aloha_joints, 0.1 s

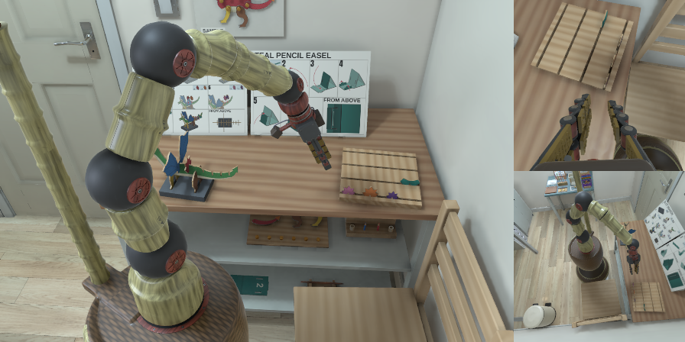R joints 4 -8 37 100 -27 36 59, 576 -105 890, 30 -28 -91, -69 -73 0, 28. Torso joints 37. Base. Camera -315 -550 1691, 60 47 -65, 59 -81 -4
[0.061, -0.148, 0.641, 1.741, -0.463, 0.624, 1.037, 0.21, 0.037, 0.000, 0.000, 0.000]

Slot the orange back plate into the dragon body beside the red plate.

[0.099, -0.091, 0.667, 1.662, -0.565, 0.635, 1.196, 0.21, 0.037, 0.000, 0.000, 0.000]
